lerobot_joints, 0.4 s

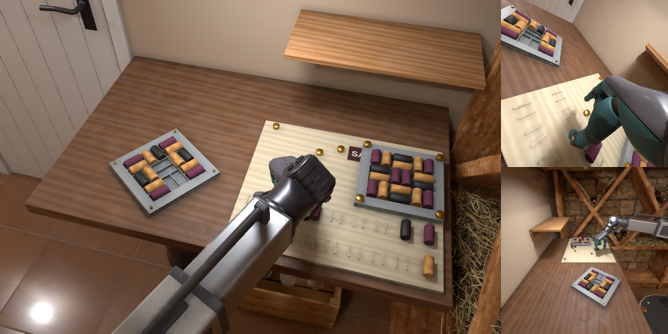R joints 39 94 148 33 -69 -57, 655 -353 932, 7 1 -100, 97 21 7, 39, tips 14 7 122, 15 87 122, 6 36 86, -9 31 78, -18 32 70. Torso joints 584. Base. Camera 42 -300 1725, 66 1 -75, 1 -100 0
{"j1.pos": 39.0, "j2.pos": 93.7, "j3.pos": 147.5, "j4.pos": 33.2, "j5.pos": -69.0, "j6.pos": -56.6, "grip.pos": 42, "thumb_x.pos": 14.5, "thumb_y.pos": 7.3, "thumb_z.pos": 122.2, "index_x.pos": 14.9, "index_y.pos": 87.1, "index_z.pos": 122.5, "middle_x.pos": 5.9, "middle_y.pos": 36.1, "middle_z.pos": 86.3, "ring_x.pos": -8.5, "ring_y.pos": 31.3, "ring_z.pos": 78.1, "little_x.pos": -18.4, "little_y.pos": 32.3, "little_z.pos": 70.0, "t1.pos": 584.0, "forward.pos": 0.0, "left.pos": 0.0, "turn_left.pos": 0.0}

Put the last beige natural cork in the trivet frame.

{"j1.pos": 47.4, "j2.pos": 93.4, "j3.pos": 162.0, "j4.pos": 34.5, "j5.pos": -68.6, "j6.pos": -58.1, "grip.pos": 42, "thumb_x.pos": 14.7, "thumb_y.pos": 6.6, "thumb_z.pos": 122.2, "index_x.pos": 14.7, "index_y.pos": 86.5, "index_z.pos": 123.0, "middle_x.pos": 5.8, "middle_y.pos": 36.2, "middle_z.pos": 86.5, "ring_x.pos": -8.6, "ring_y.pos": 31.3, "ring_z.pos": 77.8, "little_x.pos": -18.2, "little_y.pos": 32.4, "little_z.pos": 70.3, "t1.pos": 583.9, "forward.pos": 0.0, "left.pos": 0.0, "turn_left.pos": 0.0}
